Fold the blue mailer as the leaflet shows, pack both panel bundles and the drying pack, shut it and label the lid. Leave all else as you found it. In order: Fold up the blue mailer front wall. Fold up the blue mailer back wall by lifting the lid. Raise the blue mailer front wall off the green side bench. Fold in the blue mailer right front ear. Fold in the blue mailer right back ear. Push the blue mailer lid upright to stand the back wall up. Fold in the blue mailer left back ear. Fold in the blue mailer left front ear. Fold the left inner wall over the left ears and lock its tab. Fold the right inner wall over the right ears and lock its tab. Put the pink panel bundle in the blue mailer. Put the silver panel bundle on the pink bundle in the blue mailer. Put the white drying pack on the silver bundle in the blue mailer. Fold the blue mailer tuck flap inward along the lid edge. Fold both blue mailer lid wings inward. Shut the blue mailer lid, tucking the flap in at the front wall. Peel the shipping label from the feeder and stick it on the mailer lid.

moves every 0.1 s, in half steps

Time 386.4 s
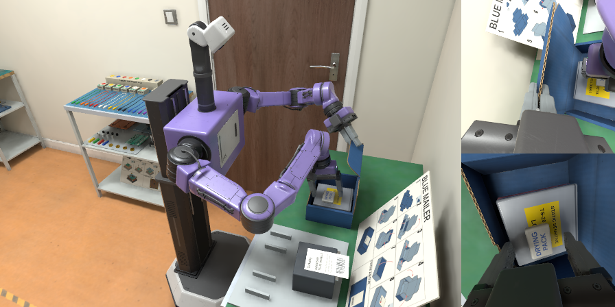C534 R573703477523597491590476464082e507666419 L595659485538562432433570526007e567662598

L497498501
hold
hold
hold
R500500500500500500476 L500500500500500500540
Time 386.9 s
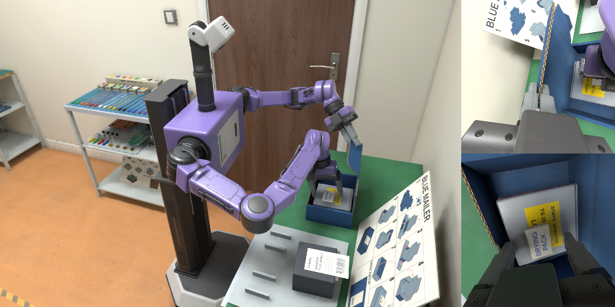C534 R573704477523597491590476464082e507666419 L595659485537564433432568527007e567662597

L500500500500500500540
L500500500500500500539
hold
hold
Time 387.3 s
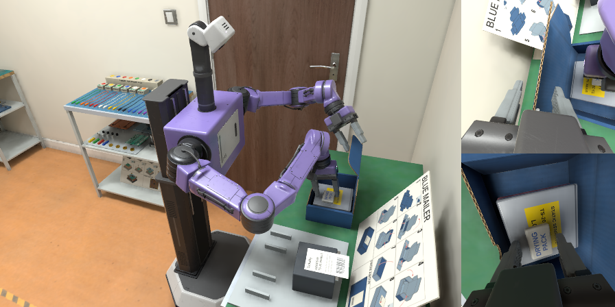C534 R573704477523597491590476464058e507666419 L595659485537564433432568527050e567662597

hold
R498476495502500501500 L507498521
R495436487504500506500e502460492 L524496561e482484563
R491400469509500509500e493442479 L538496590503498504500
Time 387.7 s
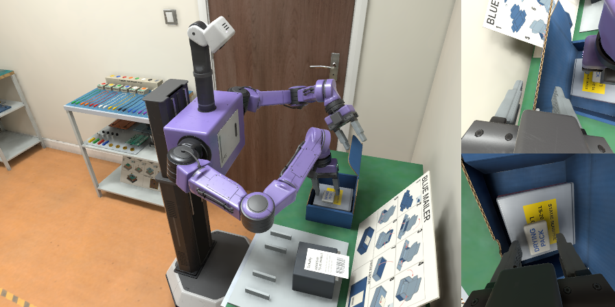C534 R573699476522597492590477464058e507664419 L597659489537564433432568527050e566661599

R485386446513500513500e479436465 L545498603510498512500
R478386422518498513500e463444453 L542502587518496522500
R475394403522498513500e450450444 L533506559527494531500
R474398391524498514500e447458445 L525510535531494536500
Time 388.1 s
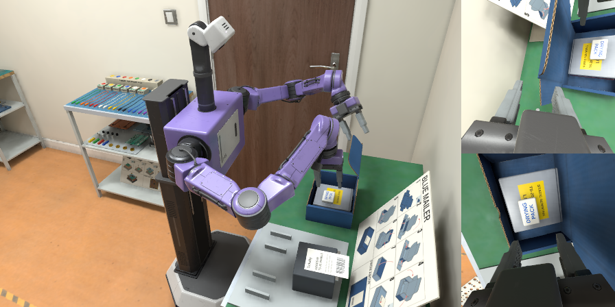C534 R570683465515599501592486463058e503656413 L603659502531573439424557531050e564657608

R473400388526498515500 L518510518533494537500
R487404391525498512500 L517510515535494537500
R512412394524498510500 L515510514535492537500
R547428401521498503500e504472504 L515510514535492537500
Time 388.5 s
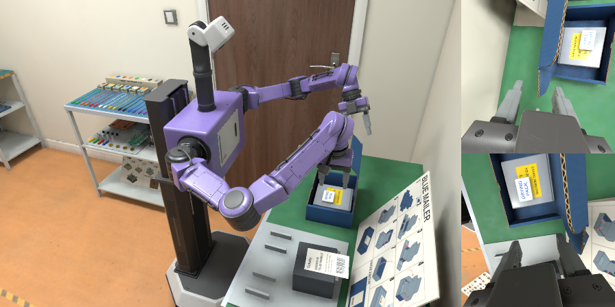C534 R568668449509599514593497463058e495649407 L605661504516587454414535537050e567651600

R584446408520498496500e535484528 L513510513535492537500
R589468428514500494500e542496536 L515508514534494539500
R567486455 L515508514534494539500
L513504511529494532500
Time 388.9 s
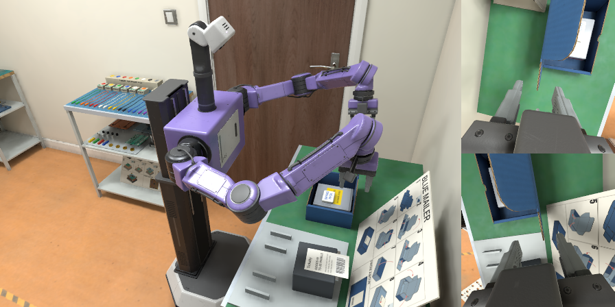C534 R580663438510597522593498463058e500647411 L608663507499596471408510538050e568643590

hold
hold
R500500500
hold
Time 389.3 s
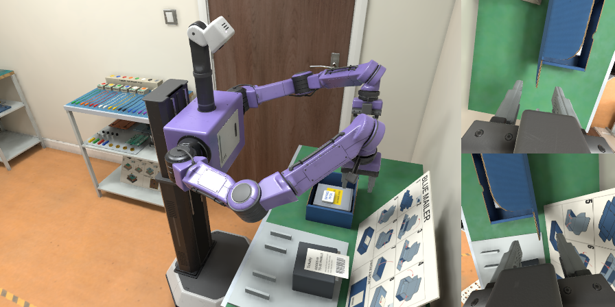C534 R581663438511597522593498463058e501647411 L608663507493597477407503537050e569640585

hold
L500500500
hold
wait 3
R503522504 L500522496
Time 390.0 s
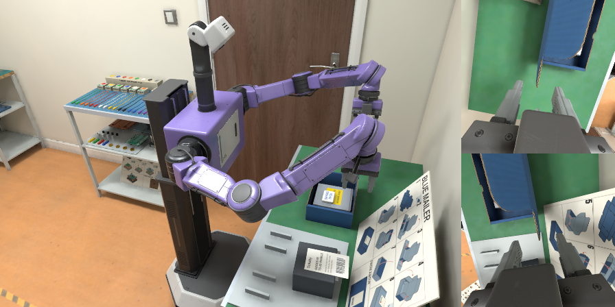C534 R581663438511597522593498463058e501647411 L608663507494597477407503537050e569640585

R505544509 L499546488
R506564514 L501568485e506540496
R508570515 L502572483501502503500e504542497
R507554512 L500556487e504534493
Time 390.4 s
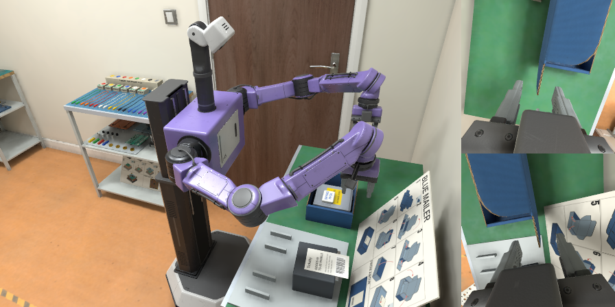C534 R582670439511597522593498463058e501652411 L608670505493597477407502537050e569644585

hold
R500514504 L497514496500500500500
hold
hold
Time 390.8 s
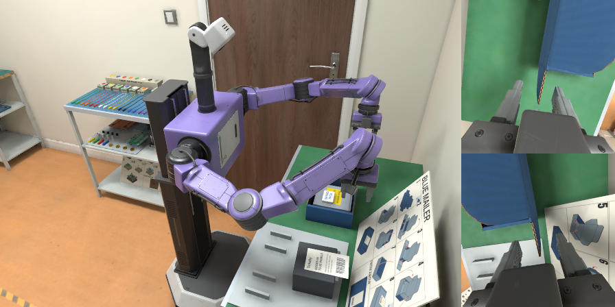C534 R582674440511597522593498463058e501654411 L608674504492597477407502537050e569647584

hold
R500500500500500500460 L500500500500500500460
R500500500500500500460 L500500500500500500460
R500500500500500500460 L500500500500500500460
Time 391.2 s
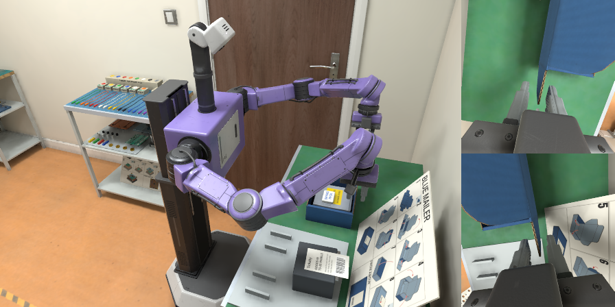C534 R582675440511597522593498463018e501654411 L608675504493597477407502537015e569647584

R500500500500500500482 L500500500500500500485
hold
hold
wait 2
R500500500500502500500 L499500502500496500500
